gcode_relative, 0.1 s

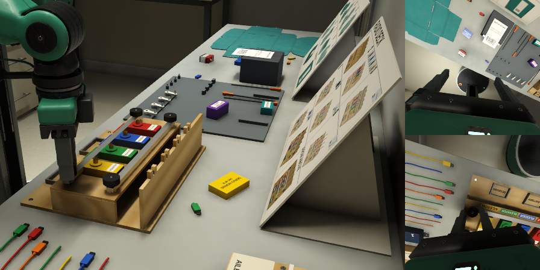R 331 -682 78, 1 0 -100, -16 99 0, 32. L 563 111 319, 0 0 -100, 0 -100 0, 110. Base. Camera 526 -1298 431, 2 90 -43, 100 0 3

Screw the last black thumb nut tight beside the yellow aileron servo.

T1 G91 G1 X0.2 Y-0.1 Z2.0 A0.0 B0.0 C0.0 S39.6
